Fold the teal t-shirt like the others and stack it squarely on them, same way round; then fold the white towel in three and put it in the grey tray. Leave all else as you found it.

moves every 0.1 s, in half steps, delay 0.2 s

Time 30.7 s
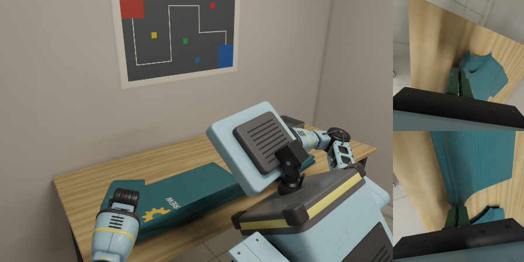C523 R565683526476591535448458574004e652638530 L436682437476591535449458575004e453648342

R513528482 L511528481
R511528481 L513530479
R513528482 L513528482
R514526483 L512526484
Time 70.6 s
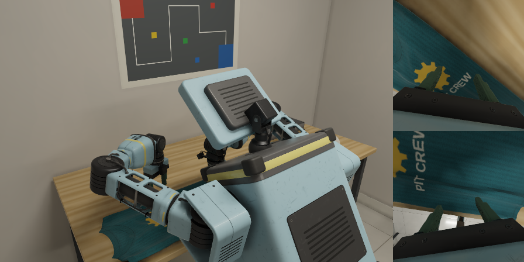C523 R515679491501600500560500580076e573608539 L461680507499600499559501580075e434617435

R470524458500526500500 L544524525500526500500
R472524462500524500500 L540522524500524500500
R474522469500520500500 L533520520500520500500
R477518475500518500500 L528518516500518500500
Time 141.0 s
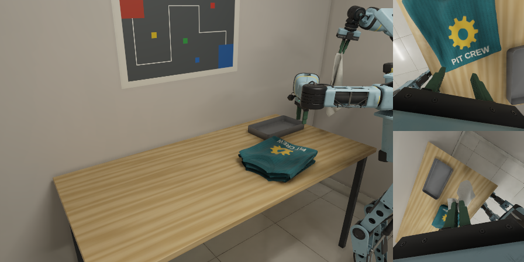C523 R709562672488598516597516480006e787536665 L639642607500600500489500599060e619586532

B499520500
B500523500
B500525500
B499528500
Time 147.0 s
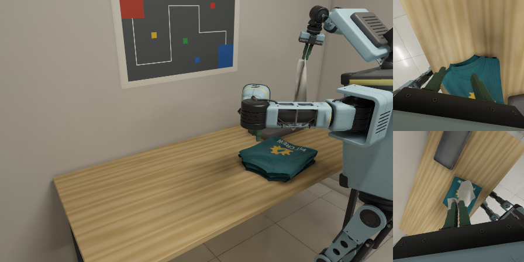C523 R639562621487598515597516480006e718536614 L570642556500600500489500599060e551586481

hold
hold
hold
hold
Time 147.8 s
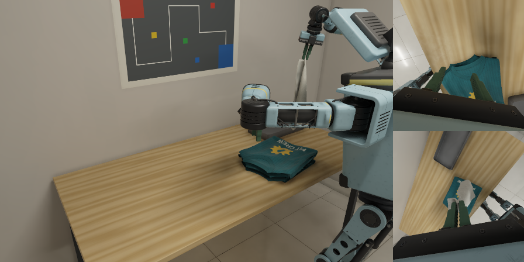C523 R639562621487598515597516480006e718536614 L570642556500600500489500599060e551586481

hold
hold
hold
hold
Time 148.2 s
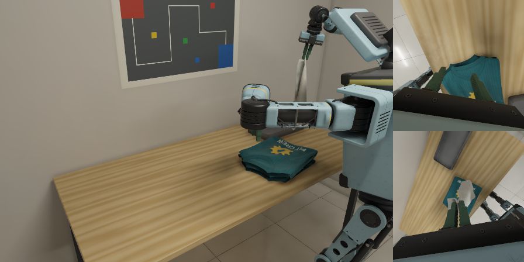C523 R639562621487598515597516480006e718536614 L570642556500600500489500599060e551586481

hold
hold
hold
hold
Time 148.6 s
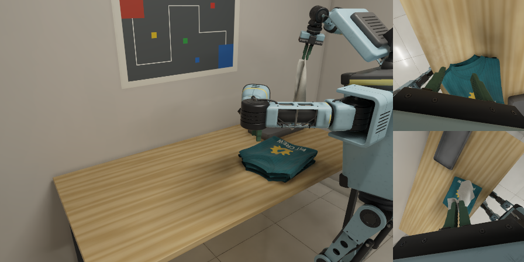C523 R639562621487598515597516480006e718536614 L570642556500600500489500599060e551586481

hold
B500501500
B500504500
B499506500
B499508500
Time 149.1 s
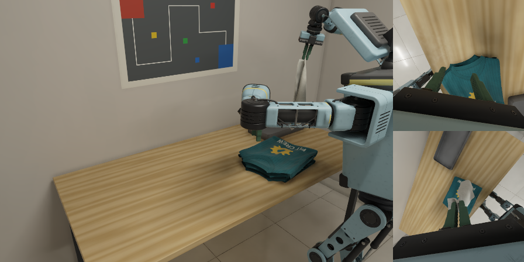C523 R638562620487598515597516480006e717536614 L569642555500600500489500599060e550586480

B499510500
B499512500
B499514500
B499516500
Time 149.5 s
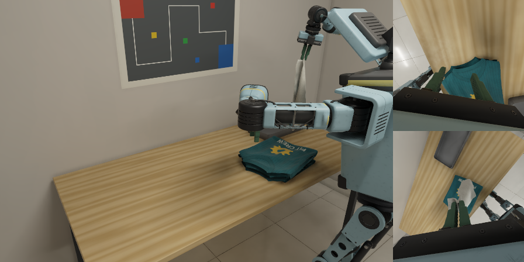C523 R635562618487598515597516480006e714536611 L566642553500600500489500599060e547586477

B498518500
B498520500
B498521500
B498523500
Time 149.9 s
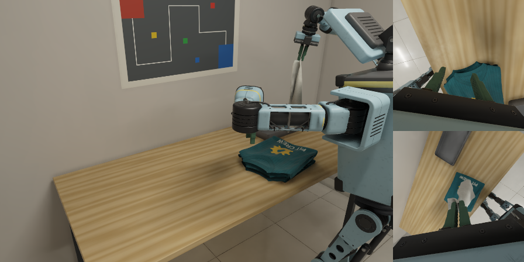C523 R628562612487598515597516480006e708536606 L559642547500600500489500599060e541586472

B498525500
B498526500
B498528500
B497530500
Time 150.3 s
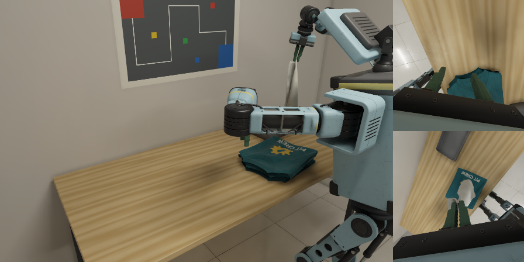C523 R619562605487598515597516480006e700536599 L550642539500600500489500599060e532586465

B497531500
B497532500
B497533499
B497534499
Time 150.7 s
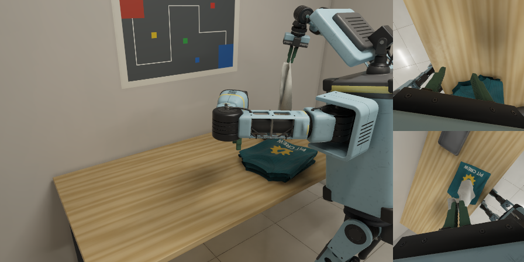C523 R609562595487598515597516480006e689536590 L539642530500600500489500599060e522586456

B497535500
B497536500
B497537500
B496538500
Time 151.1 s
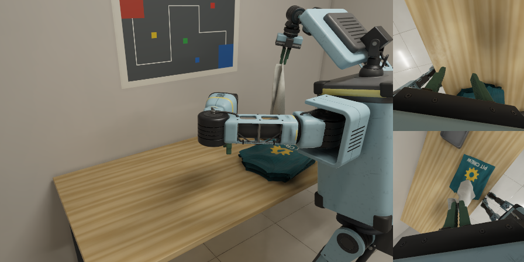C523 R598562587487598515597516480006e677536580 L529642522500600500489500599060e510586447

B496538500
B497539500
B497539500
B496539500
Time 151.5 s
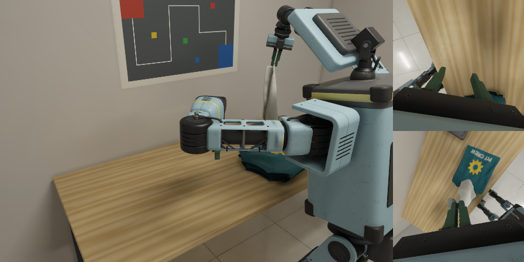C523 R584562574487598515597516480006e664536569 L514642509500600500489500599060e497586435

B496539500
B497540500
B497540500
B496540500
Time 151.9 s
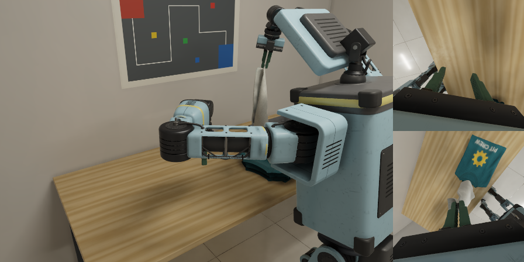C523 R570562562487598515597516480006e651536557 L501642498500600500489500599060e483586424

B496539500
B497539500
B497539500
B497538499
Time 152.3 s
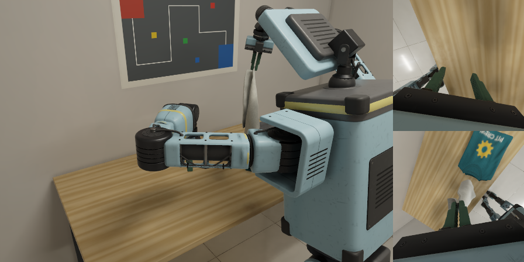C523 R558562552487598515597516480006e637536546 L489642488500600500489500599060e470586413

B497537499
B496536500
B496535500
B497535500
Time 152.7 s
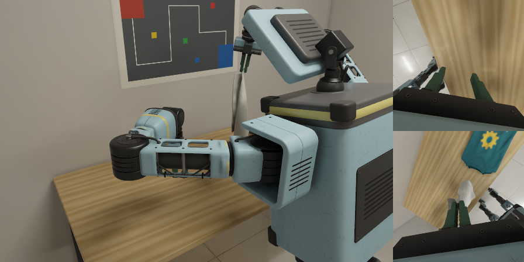C523 R544562541487598515597516480006e625536535 L475642476500600500489500599060e457586402

B497534500
B497532500
B497531500
B498530500
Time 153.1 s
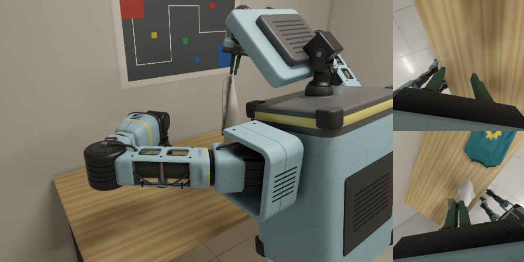C523 R534562532487598515597516480006e613536525 L464642467500600500489500599060e445586392

B498528500
B498527500
B497525500
B498523500
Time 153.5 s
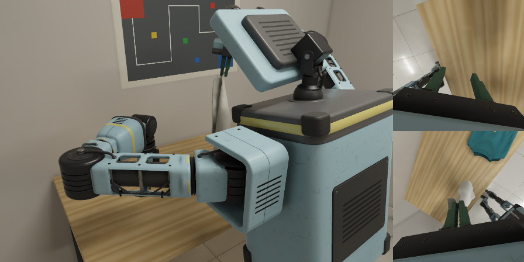C523 R524562524487598515597516480006e603536517 L455642459500600500489500599060e436586384

B498522500
B498520500
B498518500
B499516500
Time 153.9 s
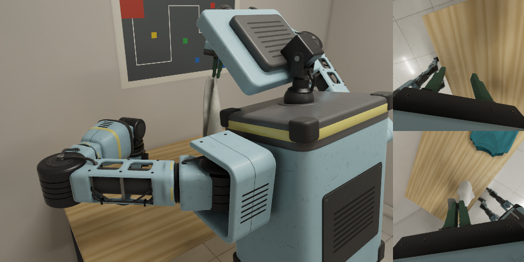C523 R516562517487598515597516480006e596536511 L446642452500600500489500599060e428586378

B499515500
B499513500
B499510500
B499508500
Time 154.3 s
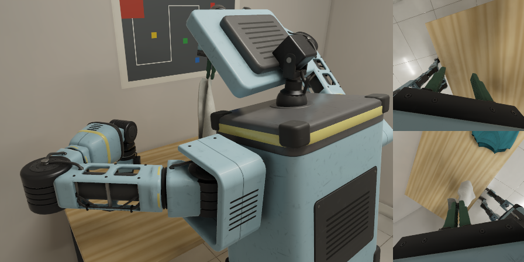C523 R511562513487598516597516480006e591536507 L442642448500600500489500599060e423586373

B499507500
B500505500
hold
hold
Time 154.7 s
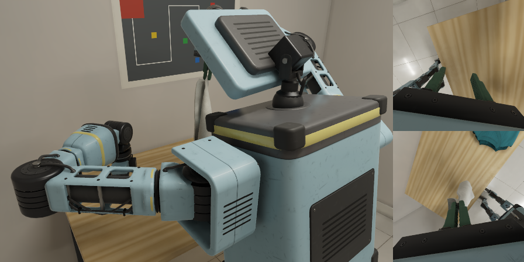C523 R509562511487598516597516480006e588536505 L440642446500600500489500599060e421586371

hold
hold
hold
hold
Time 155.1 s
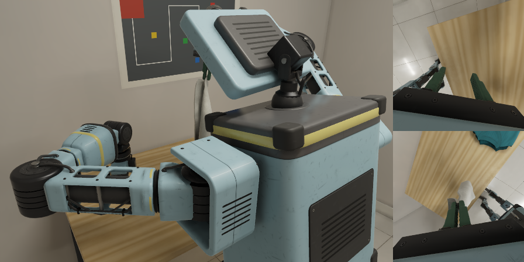C523 R509562511487598515597516480006e588536505 L440642447500600500489500599060e421586372

hold
hold
hold
hold
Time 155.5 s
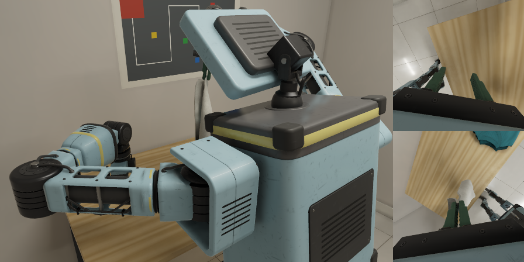C523 R509562511487598515597516480006e588536505 L440642447500600500489500599060e421586371

hold
hold
hold
hold
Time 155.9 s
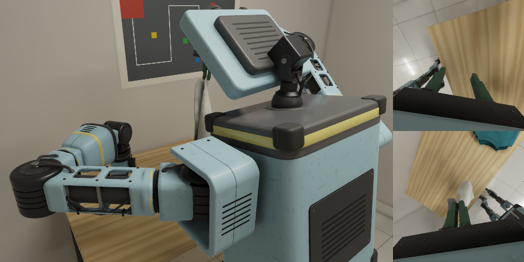C523 R509562511487598515597516480006e588536505 L440642446500600500489500599060e421586371

hold
hold
hold
hold
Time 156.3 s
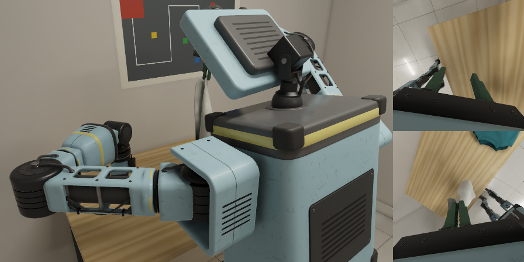C523 R509562511487598515597516480006e588536505 L440642446500600500489500599060e421586371

hold
hold
hold
hold
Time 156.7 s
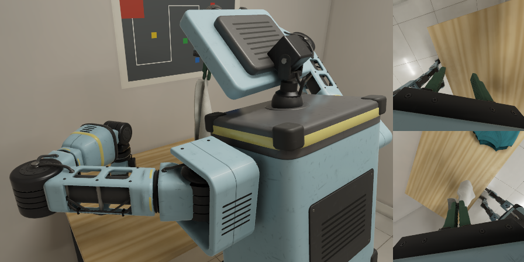C523 R509562511487598515597516480006e588536505 L440642446500600500489500599060e421586371

hold
L505498504503498497500
L512498508505496491500
L516498512508494488500
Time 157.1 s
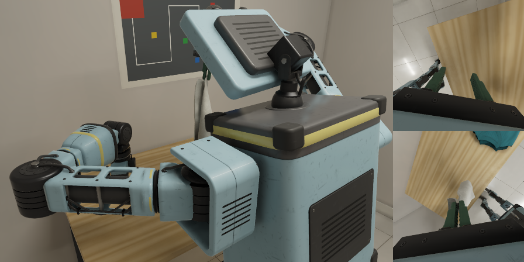C523 R509562511487598515597516480006e588536505 L441641447502600501488499599060e421586371

L520496514509492487500
L524494515512490484500
L527494518513490479497
L530492520514488478500
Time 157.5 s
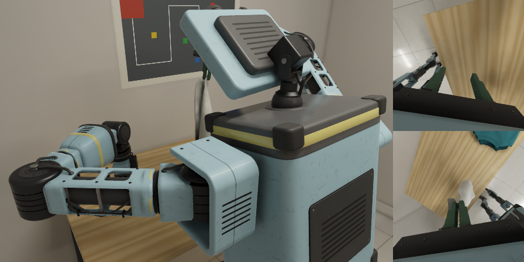C523 R509562511487598515597516480006e588536505 L445641450511599508483494598060e420587370

L531490522515486476500
L533490523515488476500
L533490523515488476500
L533490523515486476500
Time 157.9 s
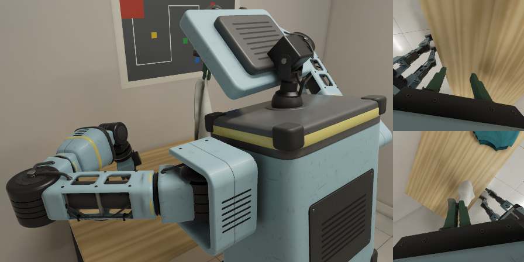C523 R509562511487598515597516480006e588536505 L451639455527594520472487595057e421590368

L533490523517486475500
L532490525517488475500
L530490523515488476500
L530488523515486476500e500506487
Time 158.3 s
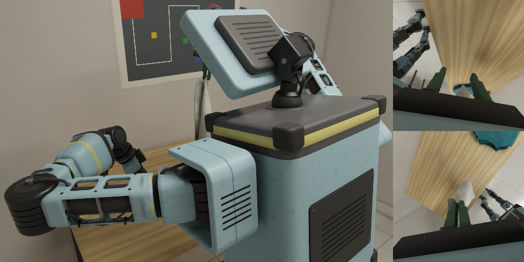C523 R509562511487598515597516480006e588536505 L459637460541584535460482590057e421593365

L530488523515486476497
L531488522517488475500
L531488522517488475500
L530488523515486476500
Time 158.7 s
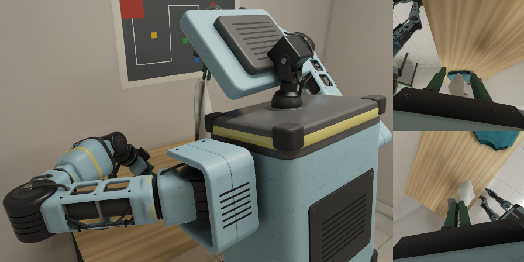C523 R509562511487598515597516480006e588536505 L466634465551571549448481583054e421595363

L530488523515486476500
L529488522515488476500
L526486522515488476500
L529486522518486476500
